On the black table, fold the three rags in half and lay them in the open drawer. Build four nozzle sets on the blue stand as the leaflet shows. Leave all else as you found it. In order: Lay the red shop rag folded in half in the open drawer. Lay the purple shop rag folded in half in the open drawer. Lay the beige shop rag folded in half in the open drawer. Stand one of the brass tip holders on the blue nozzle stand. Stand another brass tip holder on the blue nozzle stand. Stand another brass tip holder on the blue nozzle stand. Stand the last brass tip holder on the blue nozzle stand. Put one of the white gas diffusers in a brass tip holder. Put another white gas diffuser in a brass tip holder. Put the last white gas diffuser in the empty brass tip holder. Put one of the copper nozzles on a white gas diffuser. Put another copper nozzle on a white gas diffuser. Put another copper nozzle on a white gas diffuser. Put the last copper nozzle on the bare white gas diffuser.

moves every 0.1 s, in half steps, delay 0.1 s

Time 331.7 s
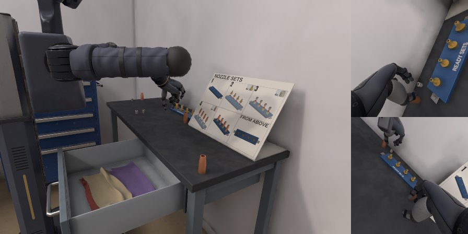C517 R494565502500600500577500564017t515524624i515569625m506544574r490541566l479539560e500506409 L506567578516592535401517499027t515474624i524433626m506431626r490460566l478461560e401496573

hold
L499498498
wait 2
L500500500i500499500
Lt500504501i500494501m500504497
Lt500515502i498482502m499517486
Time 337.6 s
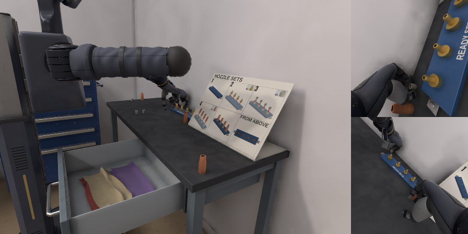C517 R494565502500600500577500564017t515524624i515569625m506544574r490541566l479539560e500506409 L514582584516592537401516503012t514473625i515434625m506457574r490460566l479461560e410510568

Lt500495500i500503500
L501504502t500494500i500504500
Li500504500
Lt501494499i500504500
Lt501494499i500504500
Lt501494500i500505500
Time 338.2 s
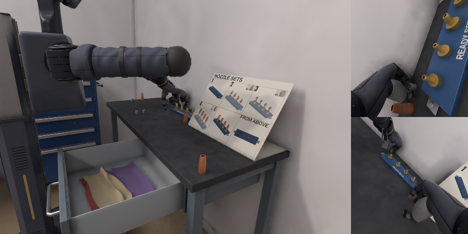C517 R494565502500600500577500564017t515524624i515569625m506544574r490541566l479539560e500506409 L514583585516592537401516503005t514468625i515438625m506457574r490460566l479461560e410510568

Lt502496499i501503499
Lt502492497i501507497m500500498r500500498l500500498
Lt502488496i502511496m500500497r500500497l500500497
L500502500l501500497
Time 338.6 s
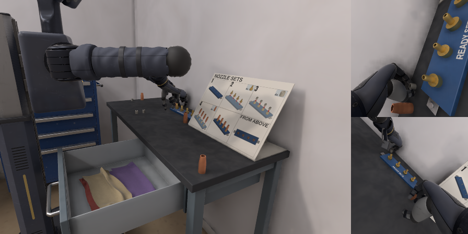C517 R494565502500600500577500564017t515524624i515569625m506544574r490541566l479539560e500506409 L514583585516592537401516503003t514466624i516440625m506456573r490460564l479461558e410510568

L500500500m500500497r500500497l501500497
L500492500m500500497r500500497
L500484500m500500497l500500498
L499470498m500500497r500500497l500500498
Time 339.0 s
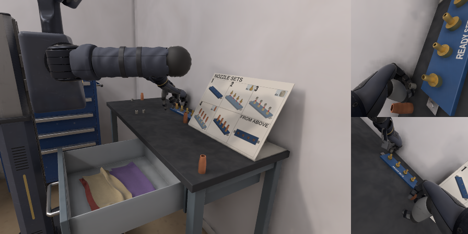C517 R494565502500600500577500564017t515524624i515569625m506544574r490541566l479539560e500506409 L514582585516592537401516503003t514466624i516440625m506456569r490460561l479461555e409509568

L496460493
L491450482500494500500m500500497r500499497l500499498
L484450471500488500500e487462507
L479462460501484502500m500500497l500499498e490462503
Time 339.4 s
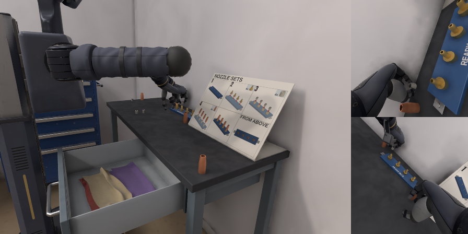C517 R494565502500600500577500564017t515524624i515569625m506544574r490541566l479539560e500506409 L513573582515592537401516500003t514466624i516440625m507456566r490460558l479460553e407503570

L477476452501482502500r500499498
L478486446500480500500
L480490445500480500500m500499498r499499499l500499499
L482498453500482500500
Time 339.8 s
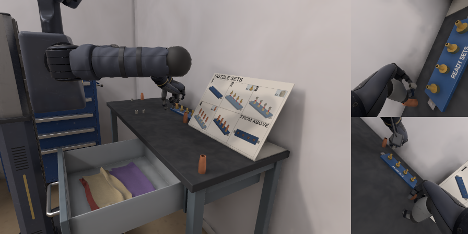C517 R494565502500600500577500564017t515524624i515569625m506544574r490541566l479539560e500506409 L508568572510592539402516487003t514466624i516440625m507456564r490459556l479460551e406499569

L487504464500486500500
L492510475r500498499l500499500
L495510487501496502500
L497506495
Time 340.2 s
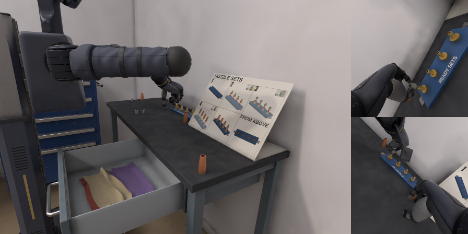C517 R494565502500600500577500564017t515524624i515569625m506544574r490541566l479539560e500506409 L505569565506591540404516479003t514466624i516440625m507455562r490457556l478458551e408499568

hold
hold
L498502501
L498504501
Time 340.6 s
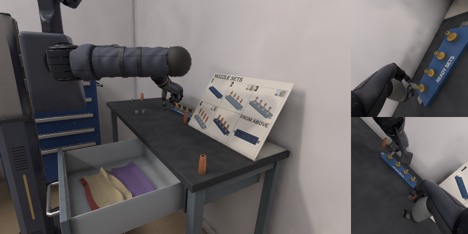C517 R494565502500600500577500564017t515524624i515569625m506544574r490541566l479539560e500506409 L505570565506591540404516478003t514466624i516440625m507455562r490457556l478458551e408500568

L498508501
L498508501
L498506501
L500506500
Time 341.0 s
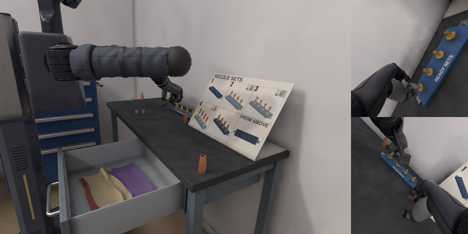C517 R494565502500600500577500564017t515524624i515569625m506544574r490541566l479539560e500506409 L504571565506591540404516478003t514466624i516440625m507455562r490457556l478458551e408500568

hold
hold
hold
L498504501
L498510501e505500497
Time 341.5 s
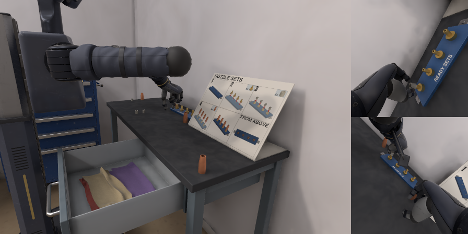C517 R494565502500600500577500564017t515524624i515569625m506544574r490541566l479539560e500506409 L505572565506591540404516478003t514466624i516440625m507455562r490457556l478458551e408501568

L500514500
L501514498
L499514498
L500512500
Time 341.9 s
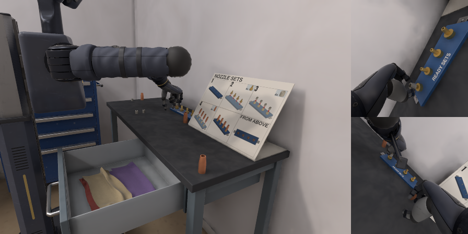C517 R494565502500600500577500564017t515524624i515569625m506544574r490541566l479539560e500506409 L504575565505591540404515478003t514466624i516440625m507455562r490457556l478458551e409502568

L500506500
hold
hold
L500502500t502486495i502515495
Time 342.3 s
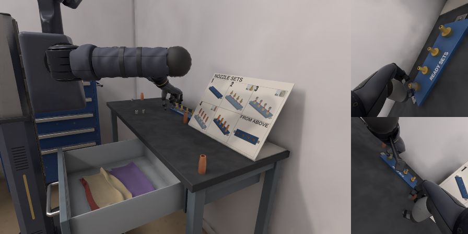C517 R494565502500600500577500564017t515524624i515569625m506544574r490541566l479539560e500506409 L504576565506591540404516478003t514466624i516440625m507455562r490457556l478458551e409503568

L500506500t502485494i502516494
L500508500t503484494i503516494
L500506500t502484495
hold
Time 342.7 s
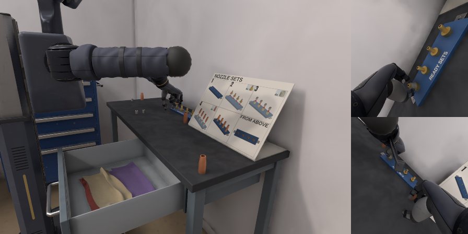C517 R494565502500600500577500564017t515524624i515569625m506544574r490541566l479539560e500506409 L505577565506591540404516478002t514465624i516440625m507455562r490457556l478458551e409503568

hold
L500508500
L500510500
hold
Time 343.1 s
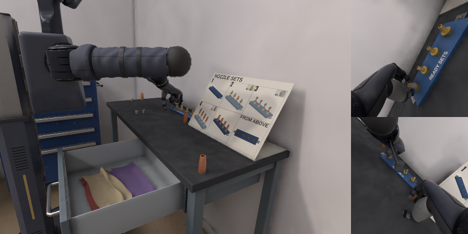C517 R494565502500600500577500564017t515524624i515569625m506544574r490541566l479539560e500506409 L505577565506591540404516478002t514465624i516440625m507455562r490457556l478458551e409504568

L498510501498500501500
hold
hold
L500504500
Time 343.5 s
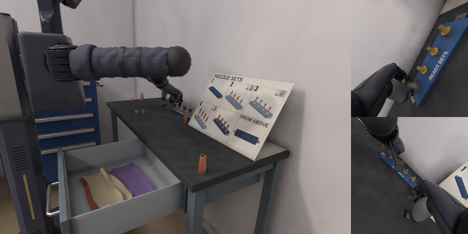C517 R494565502500600500577500564017t515524624i515569625m506544574r490541566l479539560e500506409 L505577565506592540404516478002t513465624i516440625m507455562r490457556l478458551e409504568

L500500500
L500496500t504485495i502516494
L498494499
L499494498
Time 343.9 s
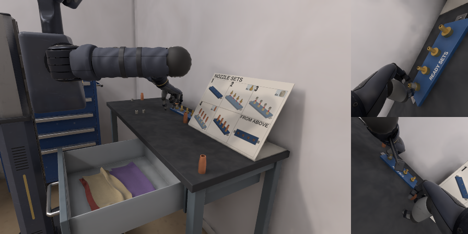C517 R494565502500600500577500564017t515524624i515569625m506544574r490541566l479539560e500506409 L504577565506592540404515478002t515465624i516440625m507455562r490457556l478458551e409503568

hold
hold
hold
hold
hold
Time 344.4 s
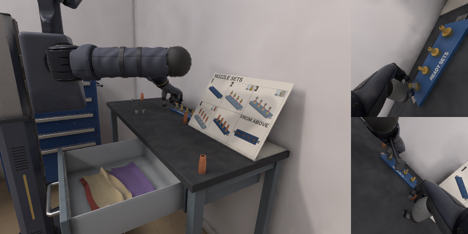C517 R494565502500600500577500564017t515524624i515569625m506544574r490541566l479539560e500506409 L504576565506592540404516478003t515465624i516440625m507455562r490457556l478458551e409503568

hold
L499498498
hold
hold
hold
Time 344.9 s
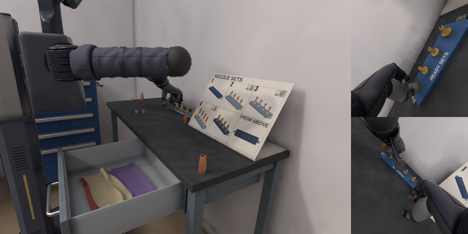C517 R494565502500600500577500564017t515524624i515569625m506544574r490541566l479539560e500506409 L504576565506592540404516478003t515465624i516440625m507455562r490457556l478458551e409503568

L500496500
L500494500
L499494498
hold
hold
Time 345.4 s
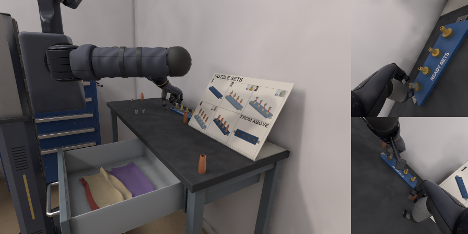C517 R494565502500600500577500564017t515524624i515569625m506544574r490541566l479539560e500506409 L504575565506592540404516478003t515465624i516440625m507455562r490457556l478458551e409503568

hold
L500502500
L500504500t501484494
L500506500
L499508498
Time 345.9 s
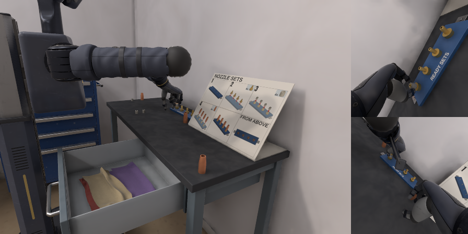C517 R494565502500600500577500564017t515524624i515569625m506544574r490541566l479539560e500506409 L504576565506592540404516478002t515465624i516440625m507455562r490457556l478458551e409503568

hold
hold
hold
hold
L500500500t502488497i502512496
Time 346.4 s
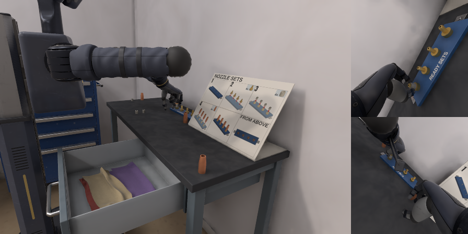C517 R494565502500600500577500564017t515524624i515569625m506544574r490541566l479539560e500506409 L504577565506592540404516478002t514465624i516440625m507455562r490457556l478458551e409504568

Lt501496499i501504499
Lt500501500i500499500
Lt500502500i500498500
Lt500503500i500497500
